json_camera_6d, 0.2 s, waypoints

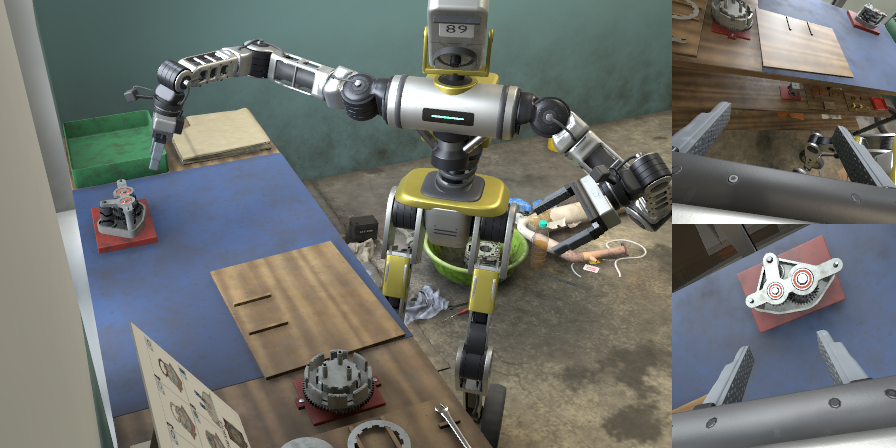R -430 -159 1797, -32 84 45, -18 -52 84, 70. L 416 8 1473, -81 49 32, -11 -66 75, 110. Base. Camera 1864, -2 -85 -53
{"right": {"position": [-0.430, -0.159, 1.797], "rotation": [-0.930, -0.188, -0.316, -0.181, -0.516, 0.838], "gripper": 0.070}, "left": {"position": [0.416, 0.008, 1.473], "rotation": [-0.575, -0.573, -0.584, -0.107, -0.655, 0.748], "gripper": 0.110}, "base": [0.000, 0.000, 0.000]}

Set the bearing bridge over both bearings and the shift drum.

{"done": true}
